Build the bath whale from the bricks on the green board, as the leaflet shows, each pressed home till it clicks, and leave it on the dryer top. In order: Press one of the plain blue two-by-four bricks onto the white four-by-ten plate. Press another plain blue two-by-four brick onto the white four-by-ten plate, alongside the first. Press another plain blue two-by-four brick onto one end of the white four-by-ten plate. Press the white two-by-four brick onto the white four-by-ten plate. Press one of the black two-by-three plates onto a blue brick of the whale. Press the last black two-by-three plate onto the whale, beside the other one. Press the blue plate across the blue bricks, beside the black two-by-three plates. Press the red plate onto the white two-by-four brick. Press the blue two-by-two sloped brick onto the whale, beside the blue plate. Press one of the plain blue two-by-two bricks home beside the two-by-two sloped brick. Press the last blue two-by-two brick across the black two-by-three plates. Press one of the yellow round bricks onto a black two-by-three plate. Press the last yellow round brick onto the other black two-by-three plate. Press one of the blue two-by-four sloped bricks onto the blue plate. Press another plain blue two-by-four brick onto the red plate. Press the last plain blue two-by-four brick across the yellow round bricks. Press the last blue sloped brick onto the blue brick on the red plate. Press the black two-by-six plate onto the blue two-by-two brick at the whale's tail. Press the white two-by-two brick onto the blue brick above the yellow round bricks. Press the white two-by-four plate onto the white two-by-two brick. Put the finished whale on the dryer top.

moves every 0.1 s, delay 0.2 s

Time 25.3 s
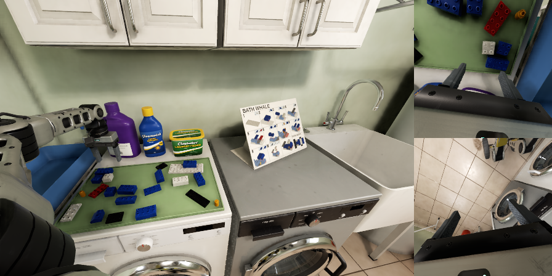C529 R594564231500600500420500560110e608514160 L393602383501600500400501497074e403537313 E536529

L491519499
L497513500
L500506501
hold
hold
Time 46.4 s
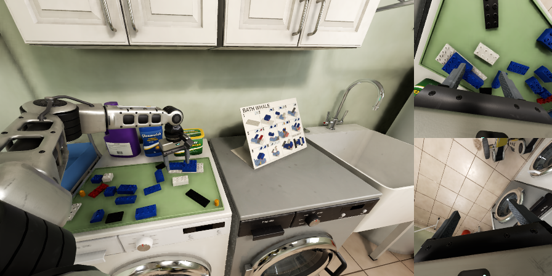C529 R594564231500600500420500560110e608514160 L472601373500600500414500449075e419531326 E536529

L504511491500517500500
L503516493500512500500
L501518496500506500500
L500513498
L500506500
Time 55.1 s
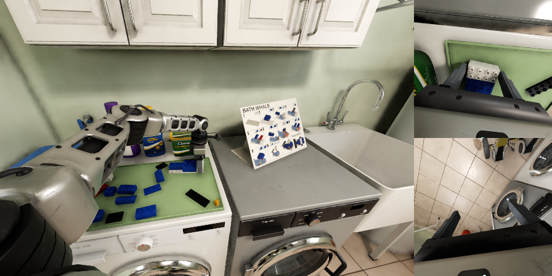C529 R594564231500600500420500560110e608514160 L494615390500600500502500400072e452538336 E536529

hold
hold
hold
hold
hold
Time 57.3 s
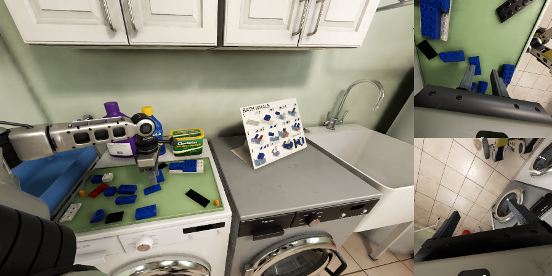C529 R594564231500600500420500560110e608514160 L454601354501600500513500401035e398539307 E536529

L462501465499497500500
L463501465499497500500e486518448
L469507471e491515454
L477514479500498501500
L487519488
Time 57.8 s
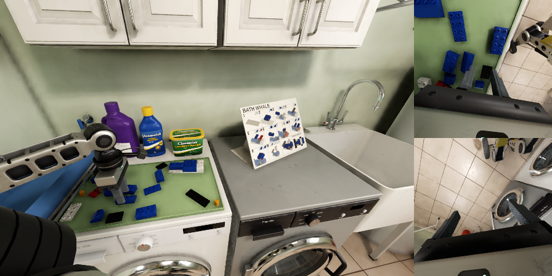C529 R594564231500600500420500560110e608514160 L433601335501600500519500402035e386550280 E536529

L495519495
L499513499
L499506500
hold
L500500500
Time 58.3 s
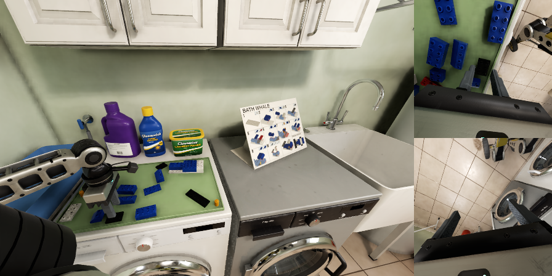C529 R594564231500600500420500560110e608514160 L427609329500600500521500402035e385552270 E536529

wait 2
L500506500
L500513500e500503499
L500516500e501504500
L500515500500500499500
L500510500
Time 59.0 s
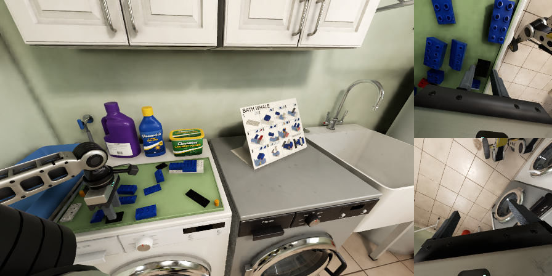C529 R594564231500600500420500560110e608514160 L427611329500600500521500402035e385553271 E536529

L500505500
hold
hold
hold
L500500499500500500465
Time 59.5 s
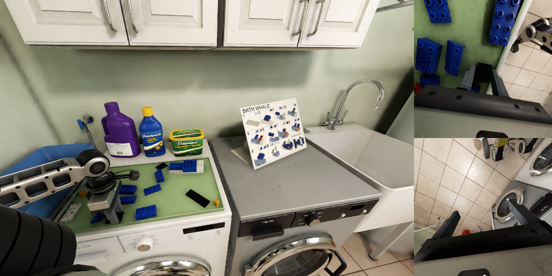C529 R594564231500600500420500560110e608514160 L427617329500600500521500402035e385553271 E536529

hold
L500500500
hold
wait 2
L501487501500501500500
L503473503500503500500
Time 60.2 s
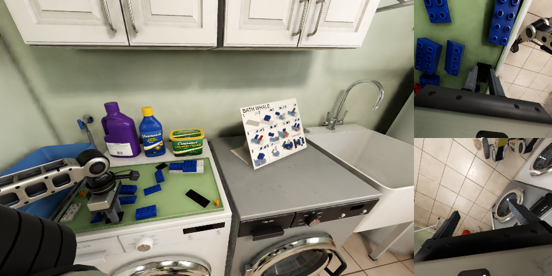C529 R594564231500600500420500560110e608514160 L427617329500600500521500402025e385553271 E536529

L509464510500508500500e501497514
L515464517500513500500e503495526
L519473522500516501500e505492534
L520484523499518501500e506489535
L521493524500518500500e509488535
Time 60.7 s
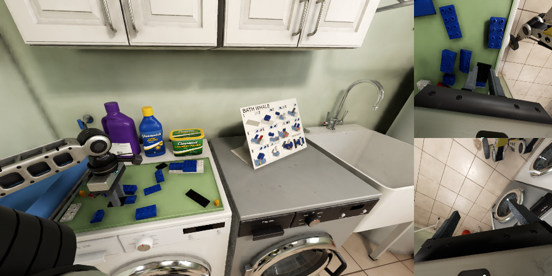C529 R594564231500600500420500560110e608514160 L431602334500600500507500400025e385552276 E536529

L522498524500518499500e510489532
L521500524500518500500
L521500525500519500500
L521500524501519500500
L521500524501518500500
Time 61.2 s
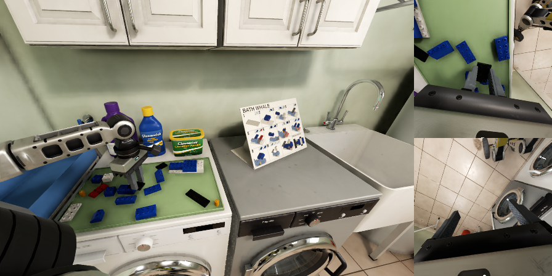C529 R594564231500600500420500560110e608514160 L443599347500600499473499404025e391545295 E536529

L521500524500518500500
L522500524500518499500
L521500524500519499500
L521500524500519500500
L521500524501518500500
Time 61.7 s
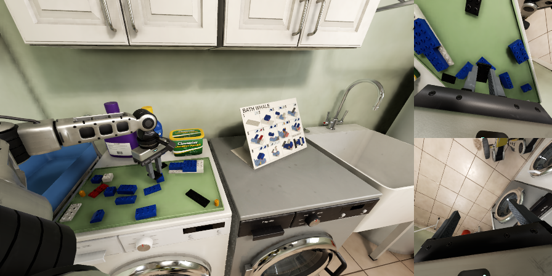C529 R594564231500600500420500560110e608514160 L454599359500600499442499418025e400537310 E536529

L521500524501518500500
L521499524500518499500e526489520
L521499524500519500500
L521499525501519500500
L521501524501518500500
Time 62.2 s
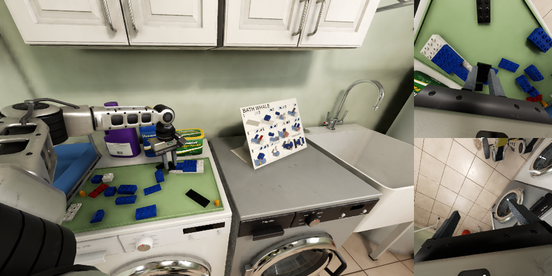C529 R594564231500600500420500560110e608514160 L466599372500600499418500443025e414532322 E536529

L522500524500518500500
L521500524500519500500
L521500524501519500500
L521501523501518499500
L519506521500516500500
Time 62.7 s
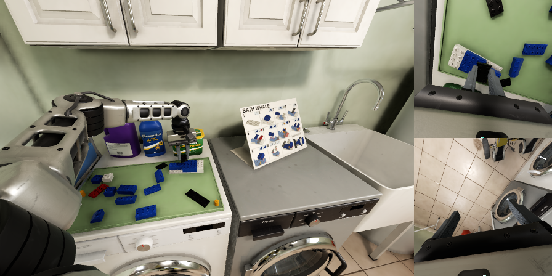C529 R594564231500600500420500560110e608514160 L477599385500600499403500474025e430530331 E536529

L516513518500514500500e531507507
L510519512501509500500e522508505
L504520506501504500500
L501513502
L500505500
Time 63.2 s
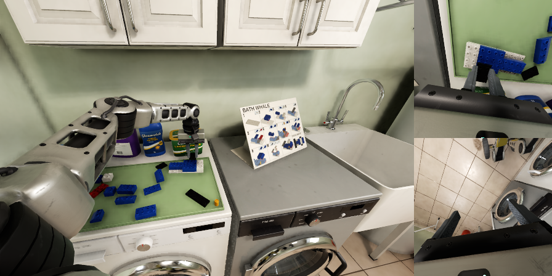C529 R594564231500600500420500560110e608514160 L485605394500600500400500498025e446533335 E536529

hold
hold
hold
L500502501
L500504501
L501504500
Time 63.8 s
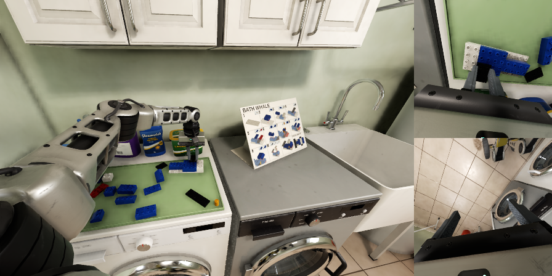C529 R594564231500600500420500560110e608514160 L486607394500600500400500498025e447535335 E536529

L500502500
L500501500
L500501500
L500501500
hold
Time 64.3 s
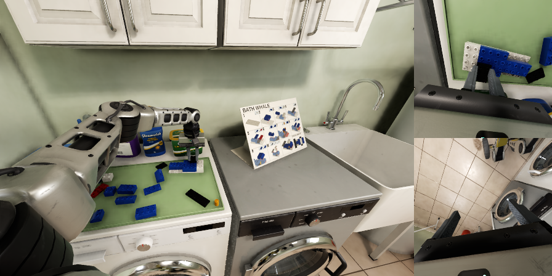C529 R594564231500600500420500560110e608514160 L486608394500600500400500498025e448536336 E536529

hold
L500502500
L500504500
L500508500
L500513500
L500513500
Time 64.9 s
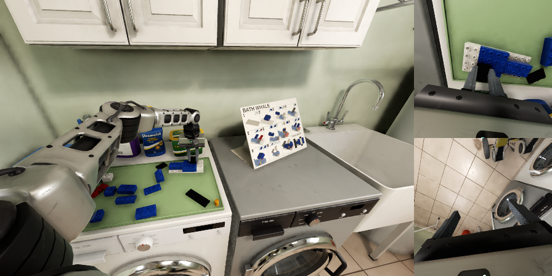C529 R594564231500600500420500560110e608514160 L486609394500600500400500498025e448536336 E536529

L500510500
L500506500
L500503500
L500502500
hold
hold
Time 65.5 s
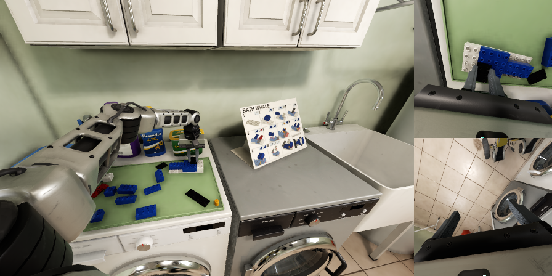C529 R594564231500600500420500560110e608514160 L486610394500600500400500498025e448537336 E536529

L500502500500500500511
hold
hold
hold
hold
hold
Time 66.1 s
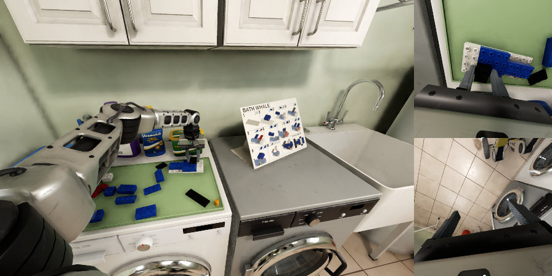C529 R594564231500600500420500560110e608514160 L486610394500600500400500498036e448537335 E536529

L498488500500502500500
L494477500500504500500
L484476500500509500500
L475483500500514500500
L471490501499517500500e480494494
L470496501500517500500e481496495
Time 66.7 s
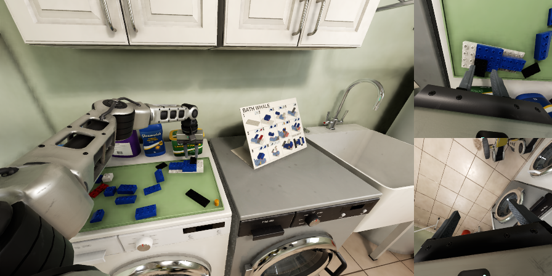C529 R594564231500600500420500560110e608514160 L484604394500600500400500503036e444534335 E536529

L470500500500517500500e482499496
L471500500500517500500
L471500500500517500500
L471500500500517500500
L471501500500517500500
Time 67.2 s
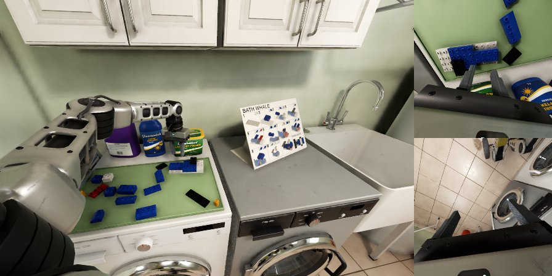C529 R594564231500600500420500560110e608514160 L467601395501600500407501536036e433533332 E536529

L471503501500517501500
L474508501500515501500
L479514500500512500500
L487518500500507500500
L494518500500503500500
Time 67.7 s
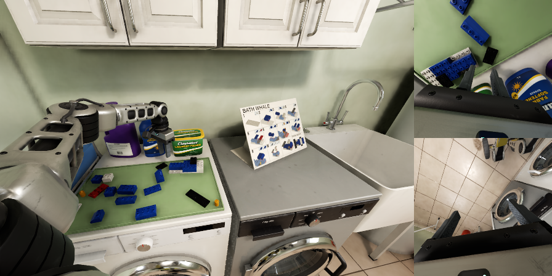C529 R594564231500600500420500560110e608514160 L452603395500600500422500562036e426534329 E536529

L499512500
L500505500
L501501500
hold
hold
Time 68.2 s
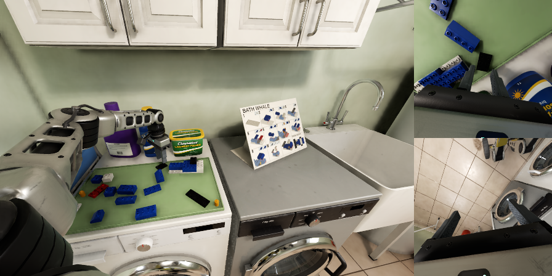C529 R594564231500600500420500560110e608514160 L448610395500600500426500568036e425537329 E536529

hold
L500506500
L500513501
L500516501
L500514501
L499510500
